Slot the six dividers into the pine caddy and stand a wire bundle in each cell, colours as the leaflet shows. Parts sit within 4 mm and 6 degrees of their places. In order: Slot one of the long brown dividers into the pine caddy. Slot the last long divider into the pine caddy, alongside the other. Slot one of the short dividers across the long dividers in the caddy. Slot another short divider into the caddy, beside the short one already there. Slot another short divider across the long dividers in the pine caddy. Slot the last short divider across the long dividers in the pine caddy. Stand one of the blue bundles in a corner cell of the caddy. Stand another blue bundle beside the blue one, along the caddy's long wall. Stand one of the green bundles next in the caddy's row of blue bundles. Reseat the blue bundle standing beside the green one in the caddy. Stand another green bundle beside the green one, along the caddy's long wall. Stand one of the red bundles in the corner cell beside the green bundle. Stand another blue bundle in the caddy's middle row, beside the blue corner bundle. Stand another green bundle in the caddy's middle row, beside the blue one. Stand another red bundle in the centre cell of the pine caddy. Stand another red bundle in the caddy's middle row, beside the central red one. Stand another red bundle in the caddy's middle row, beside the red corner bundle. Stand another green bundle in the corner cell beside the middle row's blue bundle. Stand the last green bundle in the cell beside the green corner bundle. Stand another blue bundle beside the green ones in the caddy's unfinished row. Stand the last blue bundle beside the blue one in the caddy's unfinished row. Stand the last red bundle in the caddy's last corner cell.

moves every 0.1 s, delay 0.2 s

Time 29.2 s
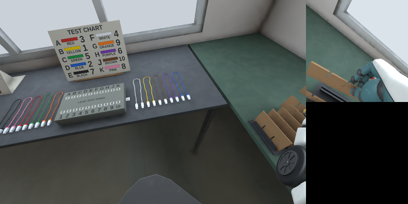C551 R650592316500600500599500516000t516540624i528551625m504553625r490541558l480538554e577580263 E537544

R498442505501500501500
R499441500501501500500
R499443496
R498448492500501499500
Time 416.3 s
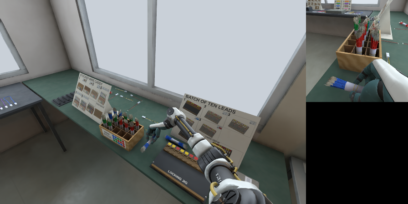C534 R499660382466581452419500558006t515532624i515561625m507545563r490543556l478542551e557614315 E460532

R494520492501500500500
R495518492
R496512494
R498505496
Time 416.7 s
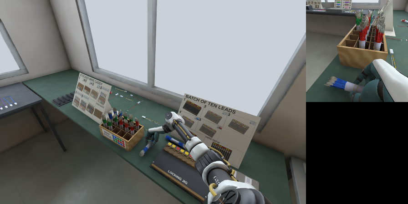C534 R496670379466581452419500558006t515532624i515561625m507545563r490543556l478542551e554617313 E460532

hold
Rt502510497i502491497
Rt502512497i502489496
Rt502513497i502488496
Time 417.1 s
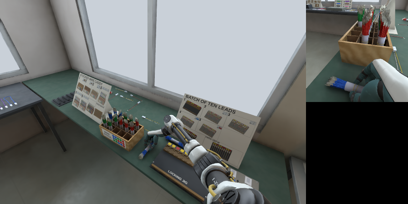C534 R496671378466581453418500558006t515532624i516561625m507545563r490543556l478542551e553618313 E460532

Rt501506498i501494498
Rt499500500i499500500
Rt500497500i500502500
Rt500496500i500504500
Rt500492500i500509500m500500502r500499502l500499501
Rm500497504r501497503l500500503
Rm500499508r500499505l500499504
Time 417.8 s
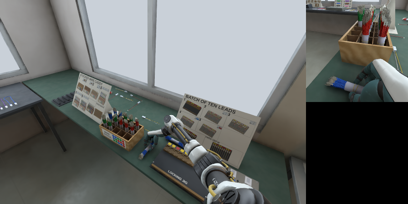C534 R496672378466581453418500558015t515526624i516568625m507545564r490542557l478541552e553618313 E460532

Rm500499507r500499503l501497505
Rm500501506r500501505l501498506
Rm499500504r500499505l501499506
Rl500500505
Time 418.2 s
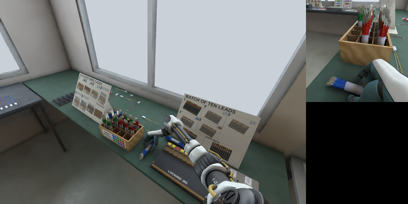C534 R496671378466581453419500558019t515523624i515571625m507543572r490541563l479539558e553618313 E460532

Rr500500502l500500504
Rr500500501
R500498499
R501492501l500500501
R503483504
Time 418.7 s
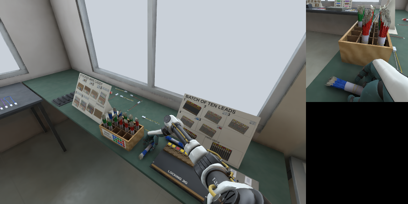C534 R496671378466581453419500558019t515523624i516571625m506543574r490540566l479539562e553618313 E460532

R504472505501500500500l500500499
R502464503502500499500l500500498
R497459496502499498500
R492458490503499498500l500500498
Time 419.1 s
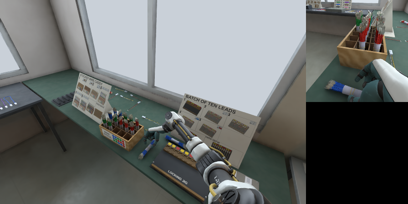C534 R497662380467582454419500558019t515523624i516571625m506543574r490540566l479539561e558615314 E460532

R490461486503499498500
R490467484503499498500
R491476485503500498500
R493484487502501499500
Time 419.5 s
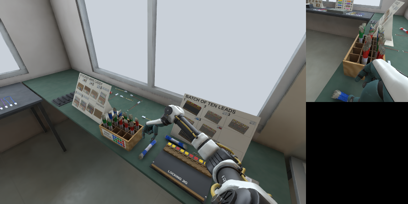C534 R494647376470585457418500557019t515523624i516571625m506543574r490540566l479539560e565611313 E460532

R496491491501501499500
R498496496
hold
hold
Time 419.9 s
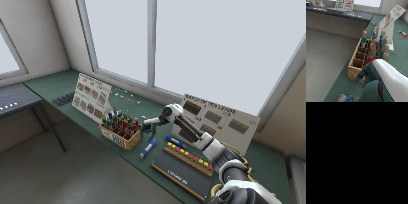C534 R492643373471587459418500558019t515523624i516571625m506543574r490540566l479539560e569610312 E460532

hold
R498506497
R497516494500501500500
R495527490
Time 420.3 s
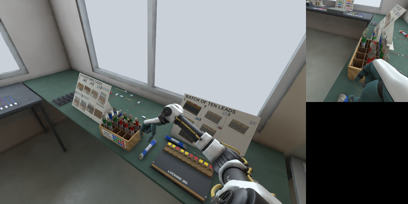C534 R492645373471586459418500558019t515523624i516571625m506543574r490540566l479539560e568611312 E460532

R494533489500502500500
R492537488
R492537488
R493532490
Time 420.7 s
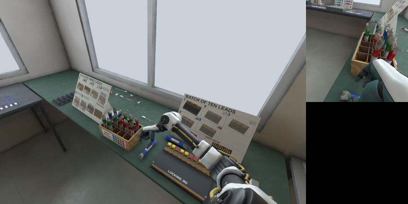C534 R489660368470586459420500560019t515523624i516571625m506543574r490540566l479539560e565618306 E460532

R495527491
R496520493
R497514495
R498506497
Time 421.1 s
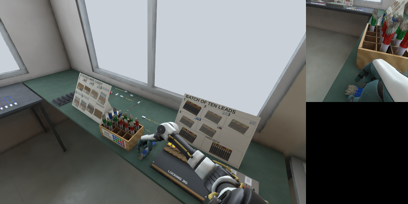C534 R487670366470586459420500560019t515523624i516571625m506543574r490540566l479539560e560624302 E460532

hold
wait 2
Rt500505500i499496500
hold
Rt500505500i500496500
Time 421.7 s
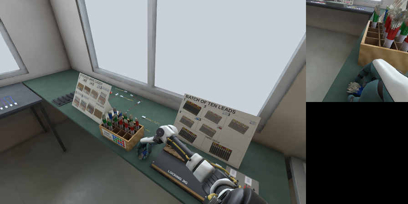C534 R487672365470586459420500560019t515523624i516571625m506543574r490540566l479539560e560625301 E460532

Rt500504500i500495500
Rt500504500i500495500
Rt500504500i500495500
Rt500503499i500497499
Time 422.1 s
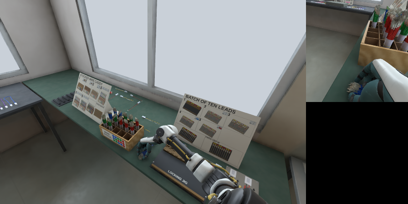C534 R487672365470586459420500560011t515528624i515567626m506543574r490540566l479539560e560625301 E460532

Rm500501498r500500498l500500498
Rm500500497r500500497
Rr500500497l500500497
Rm500500498r500501498l500501498
hold
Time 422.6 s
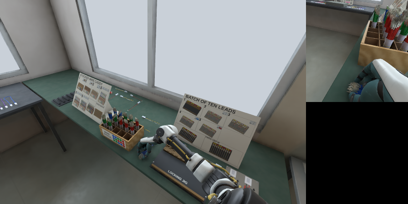C534 R487672365470586459420500560011t515529624i515566625m506543571r490540563l478539557e560625301 E460532

hold
R499488499501500499500
R499475499502500499500
R499461499505500497500
R499453498508500495500
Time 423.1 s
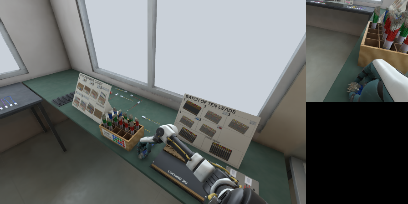C534 R487667365471587460420500560011t515529624i515566625m506544570r490541562l478540556e561624302 E460532

R498449496511500492500
R498450495514499490500
R497455496515500489500
R497462496515500488500
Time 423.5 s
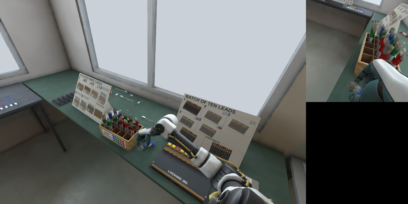C534 R487649365480595474420500559011t515529624i515566625m506544570r490541562l478540556e567619304 E460532

R497469496514500489500
R497475497512500491500
R497481498510500493500
R498486498507499494500
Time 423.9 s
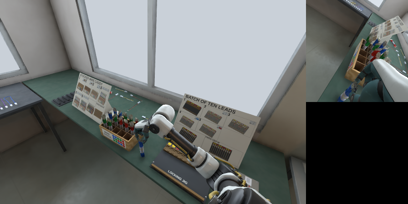C534 R487636365495600494420500560011t515529624i515566625m506544570r490541562l478540556e561622304 E460532

R499492498
R499496499501500499500
R500498499
hold
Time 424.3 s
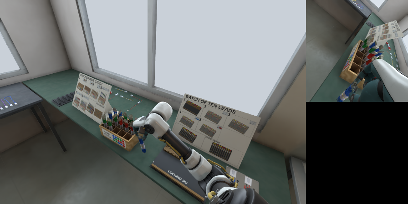C534 R486633365500600500420500559011t515529624i515566625m506544570r490541562l478540556e557624304 E460532

hold
R498490504502501499500t500507498i501493498m500500499r500500499
R498479510504503498500t501513496i502487496m500500497r500500498l501500498
R497466516505506498500t502516495i503484495r500500497
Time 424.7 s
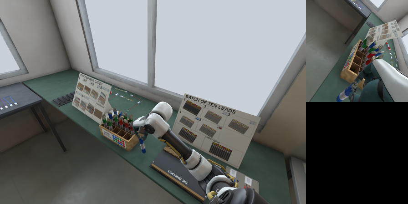C534 R486632365500600501420500560011t515529624i515566625m506544570r490541562l478540556e556624304 E460532

R497458520506508498500m500500497l501501498
R496451522506510498500i502484495m500500497r500501497l500501498
R496448522506512500500t501515496m500500497l500500498
R493447522505513502500m500500497r500501497l500500498
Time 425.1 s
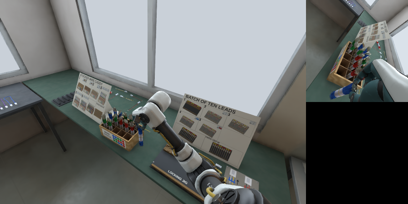C534 R486616374503600508427497568009t515530624i516565625m506544566r490541559l479541554e543622312 E460532

R490447521504514503500
R482450521502514506500m500501499r499501498l500501499
R473456521500515509500
R463469521497515509500
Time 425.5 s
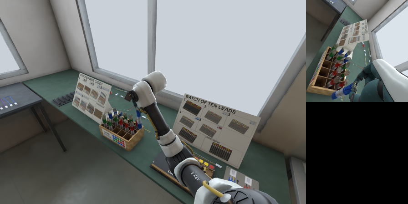C534 R482595383500599512441490580009t515530624i515565625m506544563r490542556l479541551e522613320 E460532

R454483519495515508500
R448497517493514505500
R446505514493514502500
R452511510495512498500
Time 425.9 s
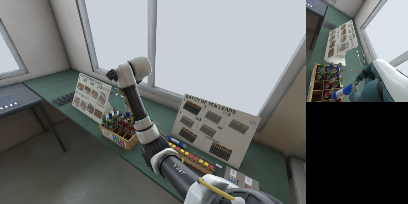C534 R464588392491599506460491591010t515530624i515565625m506545563r490543556l478542551e499602321 E460532

R460515506497511495500
R471515503499508494500
R480512501500506494500
R490507500500503496500
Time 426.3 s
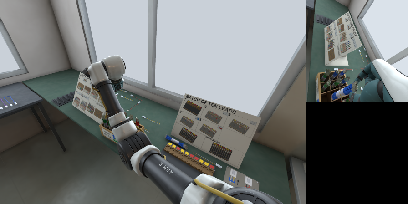C534 R448593395497600501474499597010t515530624i515565625m506545563r490543556l478542551e485594316 E460532

R496502499
hold
hold
Rl501499501
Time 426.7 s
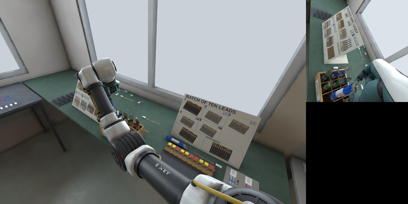C534 R446595396501600500477500597010t515530624i515565625m506545563r490543556l478542551e482593315 E460532

hold
hold
Rl501499501
hold
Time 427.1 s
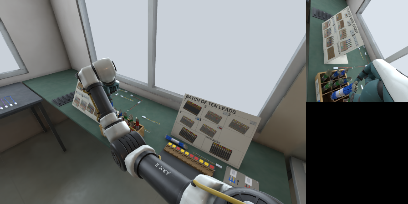C534 R446595396500600500477500597010t515530624i515565625m506545563r490543556l479540552e482593315 E460532

Rl501499502
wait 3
R501507499
R501517500
R502529501
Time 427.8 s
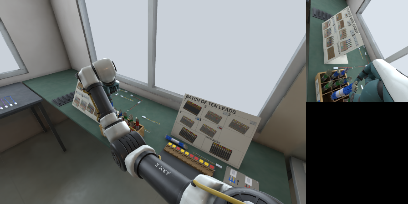C534 R446598396501600500477500597010t515530624i515565625m506545563r490543556l479540553e482594315 E460532

R502537501
R502544499
R501547498
R500546498
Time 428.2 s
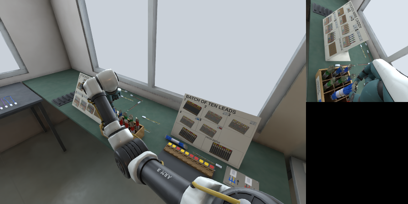C534 R446612397501600500477500597010t515530624i515565625m506545563r490543556l479540553e486602312 E460532

R500543499
R500536499
R500530498
R500521498
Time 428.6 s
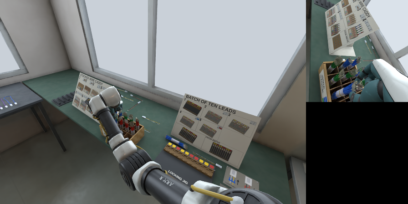C534 R447630397501600500477500597010t515530624i515565625m506545563r490543556l479540553e489610308 E460532

R500514498
R500507498
hold
hold
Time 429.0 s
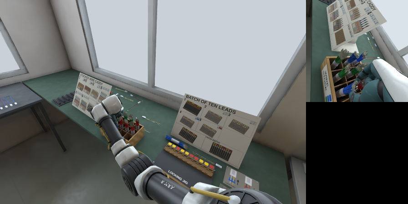C534 R447637397500600500477500597010t515530624i515565625m506545563r490543556l479540553e490613307 E460532

Rt501511497i502488497l500499501
Rt500504499i500496499
Rt500499500i500501500l500501500
Rt500497500i500503500l500501500
Rt500497500i500503500
Rl501500500
Rt500497500m500500501r500499501
Rt500498500
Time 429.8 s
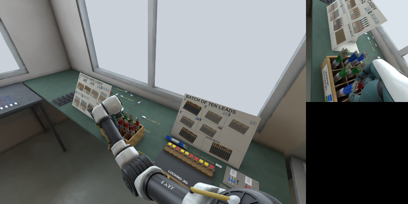C534 R447638397500600500477500597015t515527624i515568625m506545563r490543556l478540554e490613307 E460532

Rm500499502r500499502l501500501
Rm500499505l501499502
Rt500499500i500501500m500500506r500499506l501499503
Rm500500503r500500505
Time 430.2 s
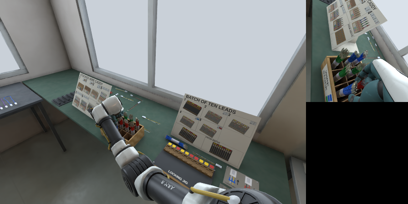C534 R447637397500600500477500597017t515525624i515569625m506544565r490542557l479540554e490613307 E460532

R500498499m500500502r500499503l500500502
Rm500500502r500500502l500500502
R500492499t500499500i500501500r500500502
R500483499m500500502r500500502
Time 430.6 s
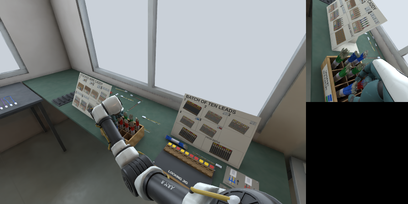C534 R447637397500600500477500597018t515524624i515570625m506544570r490541562l479539557e490613307 E460532

R502474499500502501500m500500502r500500502l500501501
R506470499500503502500m500500502
R517470501500507504500m500500502
R531476503500511506500m500500502r500499501
